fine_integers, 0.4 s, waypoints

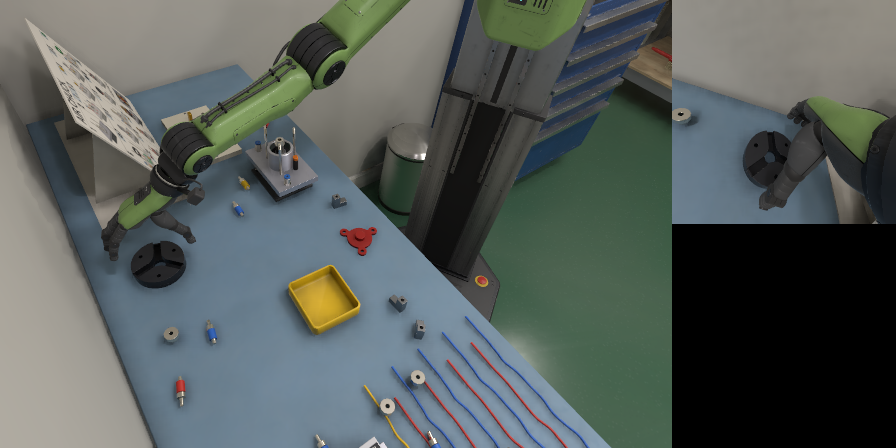R 670 -468 63, 6 6 -100, 68 -73 0, 96, tips 15 -22 118, 21 115 118, 4 116 120, -12 116 116. Base. Camera 1006 31 758, -60 -24 -76, -43 90 6
67043,-46808,6343,-28883,-11379,-1280,9600,1529,-2208,11760,2107,11519,11847,398,11614,11988,-1244,11594,11638,0,0,0

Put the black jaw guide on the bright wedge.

67085,-46844,1798,-28934,-11363,-1262,9600,1533,-2225,11751,2104,11553,11925,397,11532,12019,-1249,11590,11642,1,0,0
